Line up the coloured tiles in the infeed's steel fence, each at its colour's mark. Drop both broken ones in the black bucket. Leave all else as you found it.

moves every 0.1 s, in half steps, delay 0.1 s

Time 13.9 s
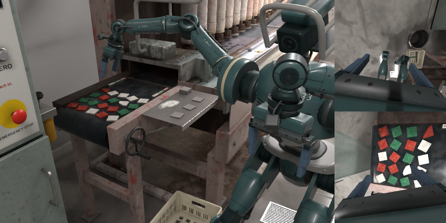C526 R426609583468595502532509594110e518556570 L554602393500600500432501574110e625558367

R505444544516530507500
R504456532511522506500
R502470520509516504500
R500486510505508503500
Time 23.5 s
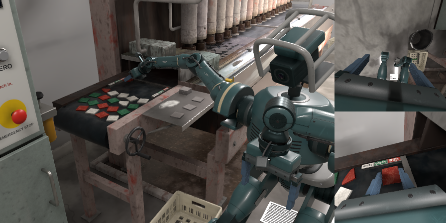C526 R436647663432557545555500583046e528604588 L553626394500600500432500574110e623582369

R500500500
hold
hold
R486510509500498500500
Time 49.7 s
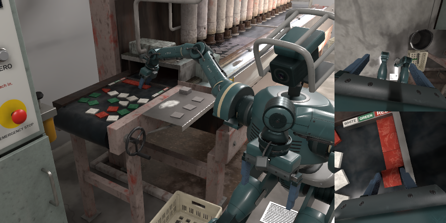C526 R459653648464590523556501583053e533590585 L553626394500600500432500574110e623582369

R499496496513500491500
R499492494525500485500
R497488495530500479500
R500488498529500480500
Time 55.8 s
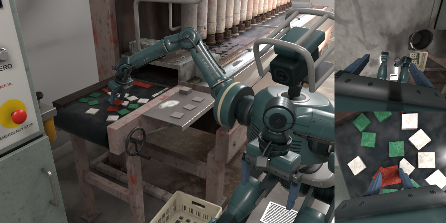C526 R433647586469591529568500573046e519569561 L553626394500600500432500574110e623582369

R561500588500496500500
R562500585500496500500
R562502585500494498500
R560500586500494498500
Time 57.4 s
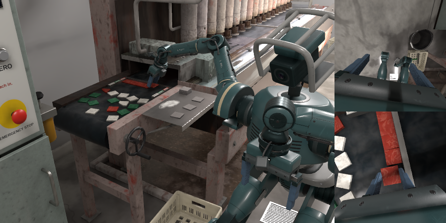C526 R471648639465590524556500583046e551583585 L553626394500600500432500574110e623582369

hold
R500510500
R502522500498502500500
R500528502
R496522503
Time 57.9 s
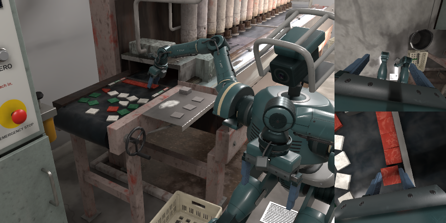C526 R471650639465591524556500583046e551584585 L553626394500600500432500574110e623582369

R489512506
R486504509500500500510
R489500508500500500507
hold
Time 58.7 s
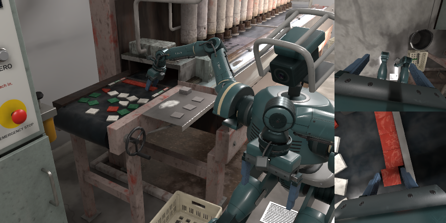C526 R469653641465591524557500582054e548586586 L553626394500600500432501574110e623582369

R495488495530500479500
R498490498529500480500
R509492514518500488500e483484485
R520498529
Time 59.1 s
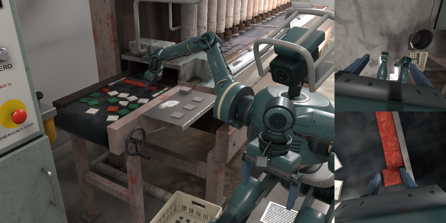C526 R468651640477588541555477580053e541577579 L553626394500600500432501574110e623582369

R520500527500500500500
hold
hold
hold
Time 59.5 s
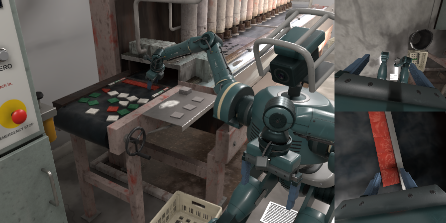C526 R471651644478588543555474580053e542578580 L553626394500600500432500574110e623582369

R495486495
R489474486500498500503
R476474462496494499500
R461486439491486498500
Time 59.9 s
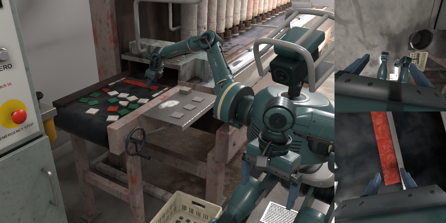C526 R470648642478588543554474580057e542577579 L553626394500600500432500574110e623582369

R444498417489482496500
R438502407489482496500
R435502403489482498500
R435502403487482498500
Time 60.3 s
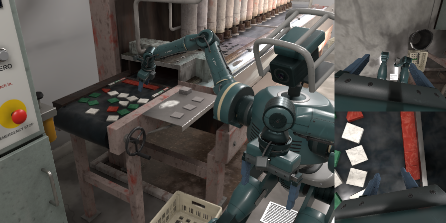C526 R459647625476591534543479588056e538575577 L553626394500600500432501574110e623582369

R435504401487482498500
R435504401489482498500
R437504401489482498500
R435504403487482497500
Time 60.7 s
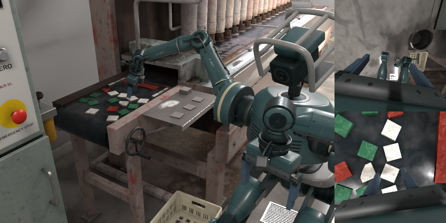C526 R445647605473594523531486594056e531575575 L553626394500600500432501574110e623582369

R435504403487482497500
R438504405487482498500
R449504421489482498500
R461502441489482498500
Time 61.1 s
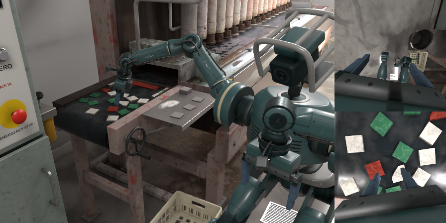C526 R432648585473596511519494598056e522579573 L553626394500600500432501574110e623582369

R474502462489486498500
R485500477492488500500
R494500489496492499500
R497500496
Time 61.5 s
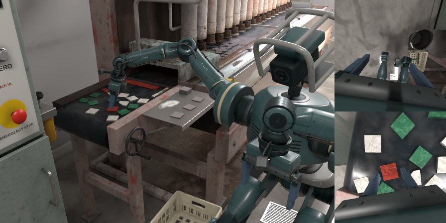C526 R428649577474596503509500600056e516583572 L553626394500600500432501574110e623582369

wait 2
R500500500
hold
R498502500
R492512500498500502500
R485524499
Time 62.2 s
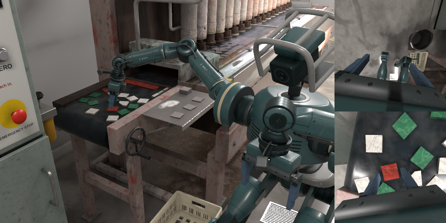C526 R427649577474597502508500600056e516584572 L553626394500600500432500574110e623582369

R489528498
R496524499
R500514500
hold
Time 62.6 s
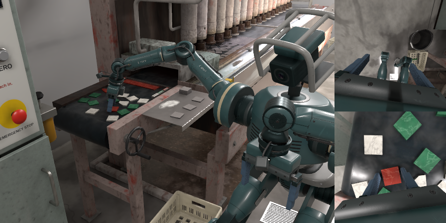C526 R425654577473596502508501600056e514586573 L553626394500600500432500574110e623582369

hold
R500502500500500500485
hold
hold
hold
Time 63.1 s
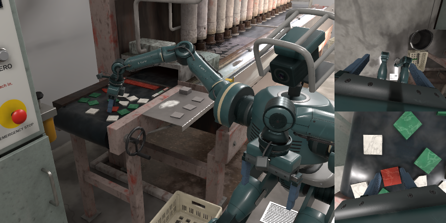C526 R425654577473596502508501600048e514586573 L553626394500600500432500574110e623582369

hold
hold
R500490500
R503476505500502500500
R524468526500508500500
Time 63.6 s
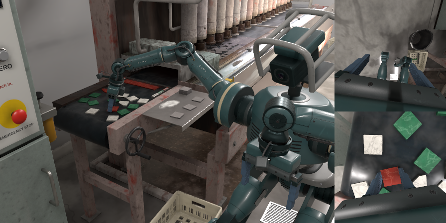C526 R425653577473596502508501600047e514586573 L553626394500600500432501574110e623582369

R547472548500514500500
R567482568500518500500
R577488578500518500500
R582494583500518498500
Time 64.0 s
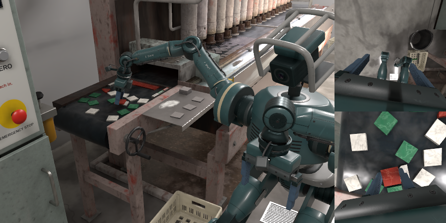C526 R436648588473596505518500598047e522581575 L553626394500600500432500574110e623582369

R583498585500518498500e566492523
R583500585500518498500e563496520
R582502583500518498500e560496514
R582502583502520498500e556498513
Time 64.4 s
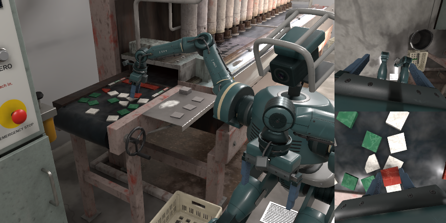C526 R453648605474596507531501595047e536579579 L553626394500600500432500574110e623582369

R582502583502518500500e554502513
R582500583500518500500
R580500580500518500500
R565500566500518498500
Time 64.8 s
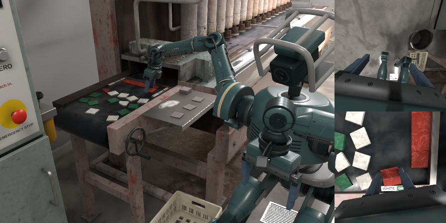C526 R470648623476596511543501590047e548580582 L553626394500600500432500574110e623582369

R551502551502518498500
R533500534502516498500
R519500521500514500500
R508500509500510500500
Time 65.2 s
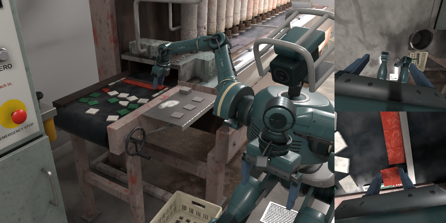C526 R480648632478597514553500584047e553580583 L553626394500600500432500574110e623582369

R503500504
hold
hold
hold
R500502500494500493500
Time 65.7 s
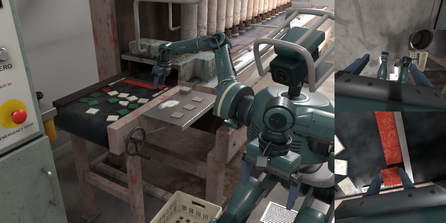C526 R480648633479597515556500583047e553580583 L553626394500600500432501574110e623582369

R500504502489500484500
R498504502488500480500
R498504502488500480500
R500504502488500482500
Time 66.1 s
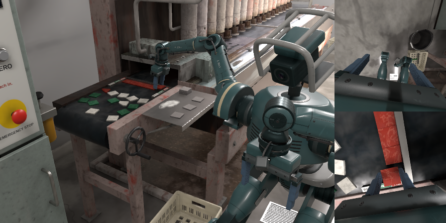C526 R480649633487599509556500583047e547582584 L553626394500600500432501574110e623582369

R500506502488502482500
R499510504
R497516505497500496500
R495512505500500502500
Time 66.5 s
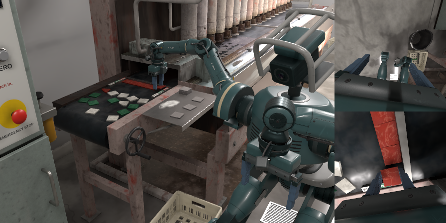C526 R480650634499600501557500582047e538587585 L553626394500600500432500574110e623582369

R493506506503500505500
R495506503511500514500
R498506502517500523500
R502506500518500527500
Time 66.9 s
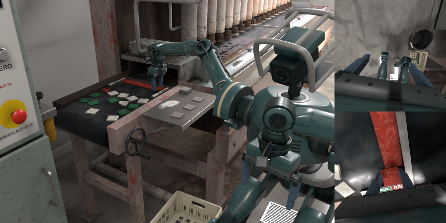C526 R479652635494600504557500582047e539587585 L553626394500600500432501574110e623582369

R502504498515500525500
R502504498509498516500
hold
hold
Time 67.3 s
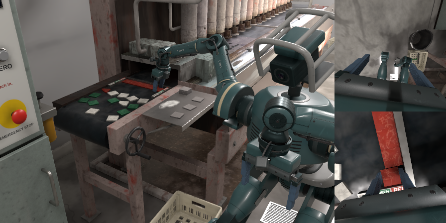C526 R479653635478596515557500582047e551582584 L553626394500600500432500574110e623582369

hold
R500500500500500500510
R500500500500500500507
hold
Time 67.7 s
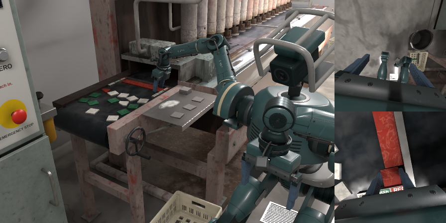C526 R479653635477596515556500583047e551582584 L553626394500600500432501574110e623582369

hold
R500498500502500498500
R500496498513500491500
R497492496525500485500
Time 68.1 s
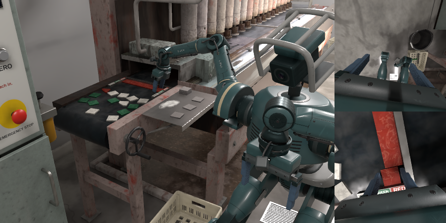C526 R479653635479596516556499583054e551582584 L553626394500600500432501574110e623582369

R497490495530502479500
R500488498529502480500
R509492514518500488500
R521498530
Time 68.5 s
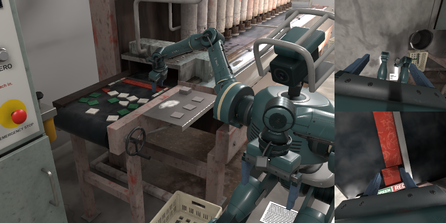C526 R479651634492593535555475580054e543574577 L553626394500600500432501574110e623582369

R518500527502500500500
hold
hold
hold
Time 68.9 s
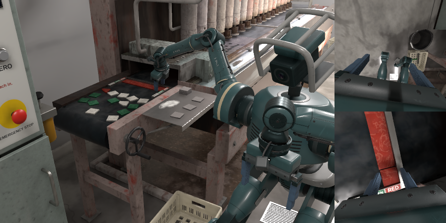C526 R482651638492593537555473579054e544574577 L553626394500600500432500574110e623582369

R497488495
R489476488500500500503
R461474479500494508500
R432484475499490516500
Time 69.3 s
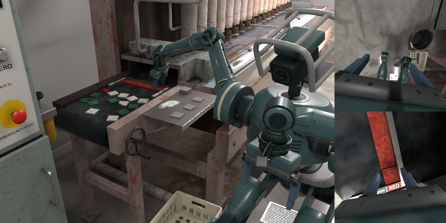C526 R480648637492593537555473579057e544573576 L553626394500600500432500574110e623582369

R408494470500488520500
R397498466500488520500
R392500463500488520500e463522508
R392500463500486520500
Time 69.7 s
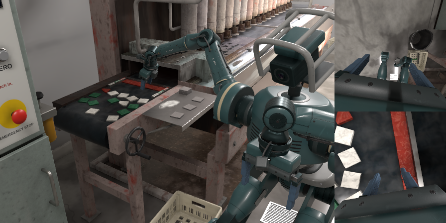C526 R461647630476590535551481584057e539574577 L553626394500600500432500574110e623582369

R392500463502486520500
R392502463502488520500
R392502463500488520500
R393502465500486520500
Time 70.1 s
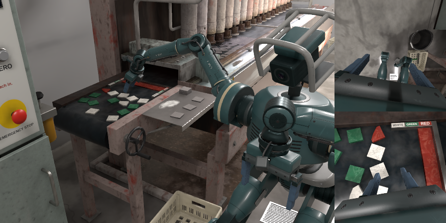C526 R438647622460586533545487588057e530580578 L553626394500600500432500574110e623582369

R395500464500486522500
R395502464500488522500
R392500463500488520500
R392500463502486520500
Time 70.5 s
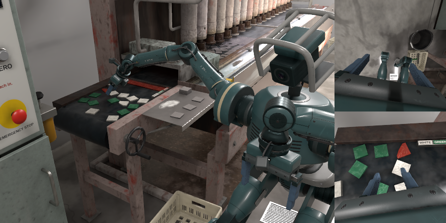C526 R416647615445579528539494592057e519588577 L553626394500600500432500574110e623582369

R394500462502486520500
R399500464502488520500
R412502469500488520500
R432502477500488522500
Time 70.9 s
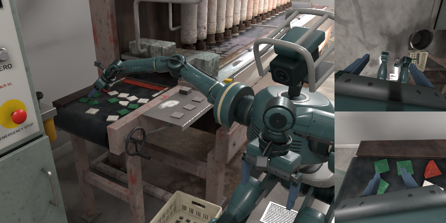C526 R395647607433570524531498595057e505601574 L553626394500600500432500574110e623582369

R456498486502490518500
R474498491501492514500
R487498495500494510500
hold
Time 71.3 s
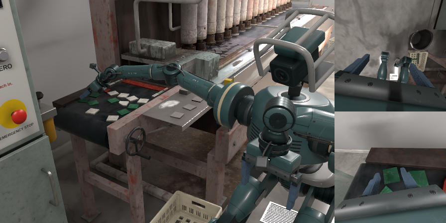C526 R387648605424562519525500597057e501610572 L553626394500600500432500574110e623582369

hold
R494508499
R488516500502500498500e480520484
R489524504501500496500
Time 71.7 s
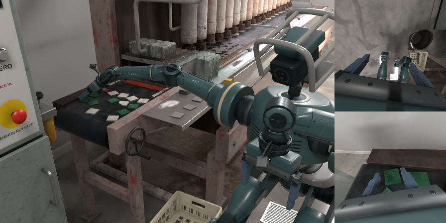C526 R386648605423561518524501597057e500611572 L553626394500600500432500574110e623582369

R495524505
R498522502
R500512500
R500504498
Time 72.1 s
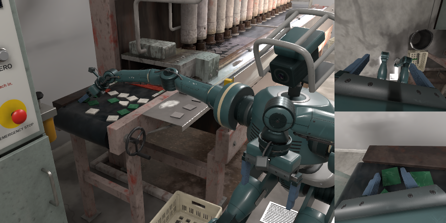C526 R385653606424562519524500597057e497615569 L553626394500600500432500574110e623582369

R500502500500500500485
hold
hold
R500502500
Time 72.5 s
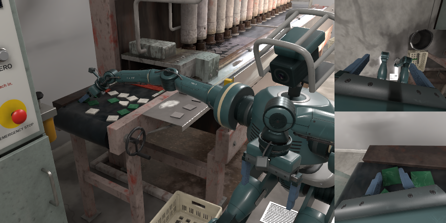C526 R385653605424562519524500597047e497615570 L553626394500600500432500574110e623582369

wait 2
R500488500
R502476502
R508472511500502500500
R516480519500504500500
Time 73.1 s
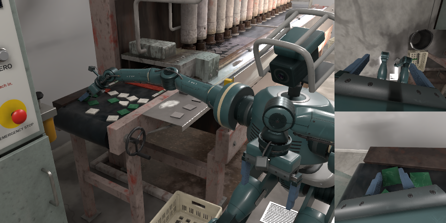C526 R385650606424562519524500597046e498614570 L553626394500600500432500574110e623582369

R521488524500506500500
R522490526500506500500
R526492529500506500500
R537492543500508500500
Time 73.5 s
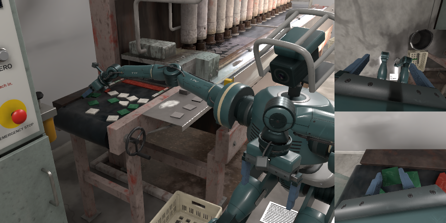C526 R389647610425562521527500596046e501611572 L553626394500600500432500574110e623582369

R551494559500510500500
R562496571500512500500
R572500581500514500500
R577502586500514500500
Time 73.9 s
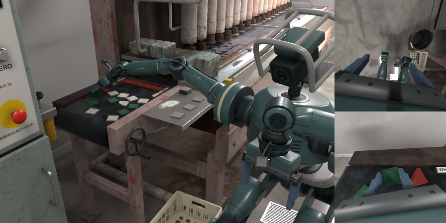C526 R400646623426561527534501594046e508605577 L553626394500600500432500574110e623582369

R579504588502514500500
R577504588502514498500
R577502586500514498500
R569502580500514500500
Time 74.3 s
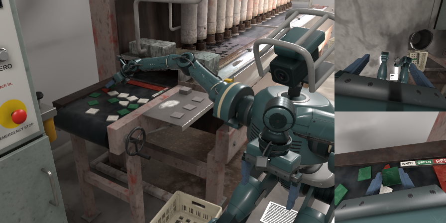C526 R416647641429561534543500590046e518601583 L553626394500600500432500574110e623582369

R558502564500514500500
R540500547502514500500
R524500528502514500500
R513500514500512500500
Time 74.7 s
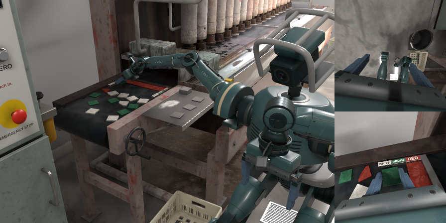C526 R427647653432561541552500585046e524602586 L553626394500600500432500574110e623582369

R506500507500508500500
hold
R500500500
hold
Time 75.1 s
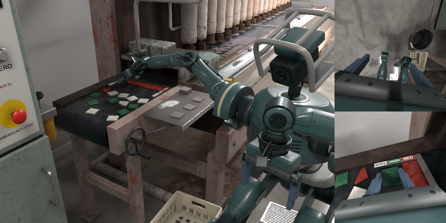C526 R428647654434561544556500583046e523600585 L553626394500600500432501574110e623582369

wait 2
R488512511503500504500
R479524519504498507500
R478530515
R489522508
